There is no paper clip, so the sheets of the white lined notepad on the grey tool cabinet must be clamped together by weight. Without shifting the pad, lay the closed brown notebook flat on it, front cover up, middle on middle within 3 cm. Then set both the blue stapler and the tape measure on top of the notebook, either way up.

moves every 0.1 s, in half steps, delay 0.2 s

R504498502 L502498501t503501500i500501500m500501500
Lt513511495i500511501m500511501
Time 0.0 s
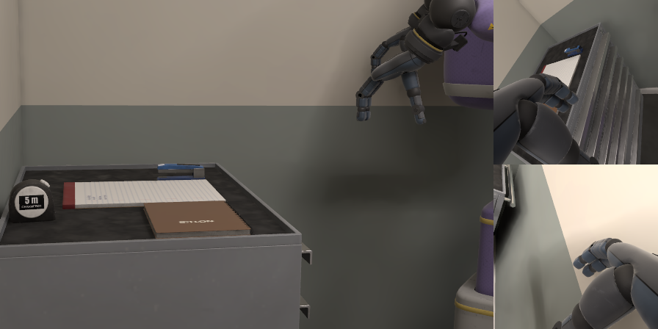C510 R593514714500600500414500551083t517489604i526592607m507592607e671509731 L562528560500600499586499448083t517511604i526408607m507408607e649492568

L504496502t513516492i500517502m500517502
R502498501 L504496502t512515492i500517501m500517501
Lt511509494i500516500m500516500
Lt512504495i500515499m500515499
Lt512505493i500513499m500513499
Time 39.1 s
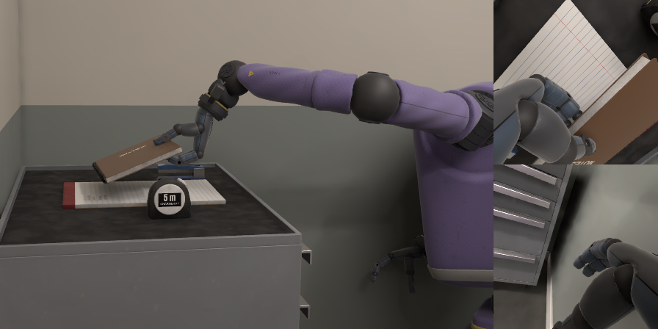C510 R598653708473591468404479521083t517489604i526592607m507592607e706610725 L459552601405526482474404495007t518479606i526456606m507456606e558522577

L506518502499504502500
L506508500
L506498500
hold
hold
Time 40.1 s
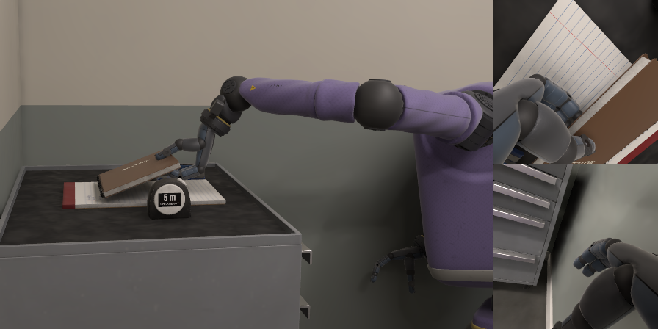C510 R599653708473591468404479521083t517489604i526592607m507592607e706610725 L459559602404526488474404497007t518479606i526456606m507456606e559524575

L504498501502500490500t500504500i500496500m500496500
L504496500502500490500t500508499i500486499m500490499
L502494501500500487500t499517499i500477499m500471499
L502496501500500487500t499523499i500461496m500464497
L502496501502500488500t499515500i500466495m500468496
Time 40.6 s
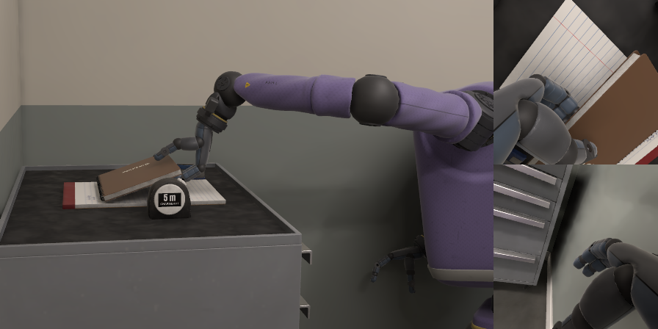C510 R599653708473591468404479521083t517489604i526592607m507592607e706610725 L460560602407536488465407495023t518485606i526446607m507446607e558523577

L503496499502500488500t500506500i500476494m500477495
L504498500500500487500i500486496
L504504500500500489500m500492498
L504508500t500499500i500493499m500495500
Li500494500m500496501
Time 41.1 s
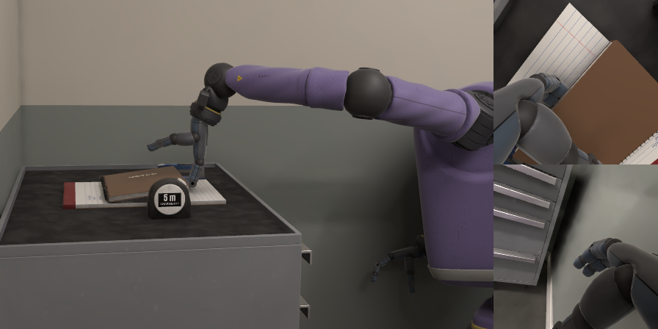C510 R599653708473591468404479521083t517489604i526592607m507592607e706610725 L459559602411545489455411494074t517501606i526412603m507412603e555520582

L507508498i500495501m500497502
Li500496501m500498502
L505506498i500496501m500498502
Li500497500m500499501
L504504500i500497500m500499501
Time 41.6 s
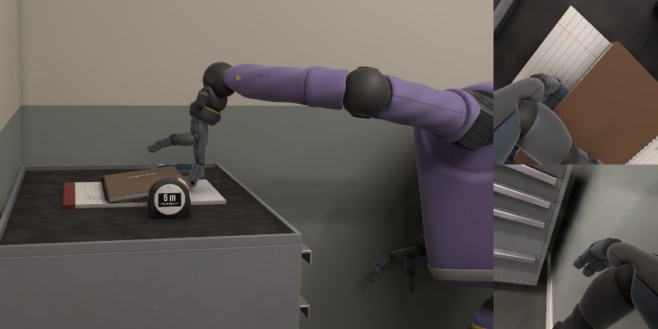C510 R599653708473591468404479521083t517489604i526592607m507592607e706610725 L459560602412547489454412494070t517501606i526415605m507415605e554520582

L505502498i500498500m500500501
L509498499i500498500
L511496500i500498500m500500501
L513492500i500499500m500501501
L516490502i500499500
L520490503i500501500m500502500
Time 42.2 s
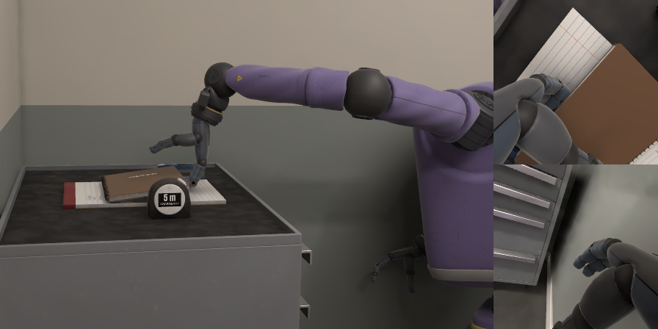C510 R598653708473591468404479521083t517489604i526592607m507592607e706610725 L461560602412547489453412494069t517501606i526416607m507416607e555520581

L523490502m500503500
L526490503i500502500m500504500
L530490505i500502500
L532488506i500503500m500504500
L526482503506494502500m500503500
